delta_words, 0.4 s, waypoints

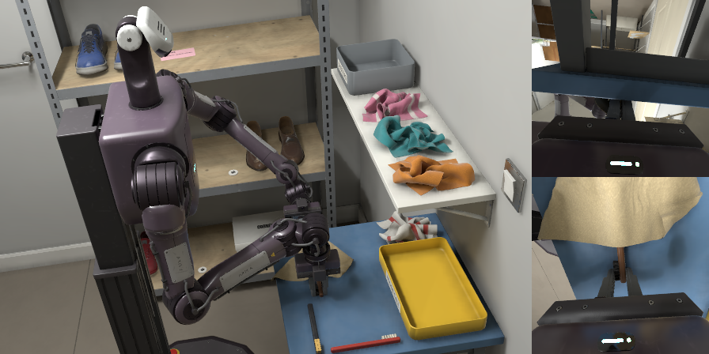R 32 1191 1176, 0 100 1, 100 0 8, 19. L 13 1189 1406, 10 0 -100, 100 1 10, 2. Base. Camera 1207, -5 57 82, 100 9 0

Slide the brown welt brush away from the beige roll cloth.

R right 4 near 10 ccw 1 close 3 L down 1 tipaway 0 open 2 B500499500
